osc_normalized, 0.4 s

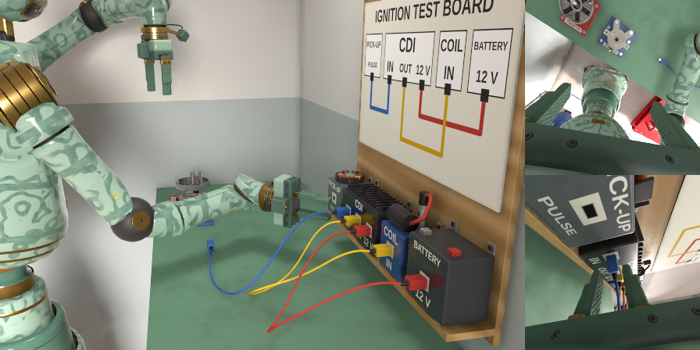R 626 -431 935, 46 -89 -2, -1 -3 100, 28. L 412 -1 1176, 0 0 -100, 0 -100 0, 110. Base. Camera -9 -1230 1291, 49 83 -26, 86 -51 -1

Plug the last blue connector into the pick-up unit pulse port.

[-0.109, 0.183, 0.050, 0.302, -0.057, 0.308, 0.49, 0.000, 0.000, 0.000, 0.000, 0.000, 0.000, -1.00, 0.000, 0.000, 0.000]
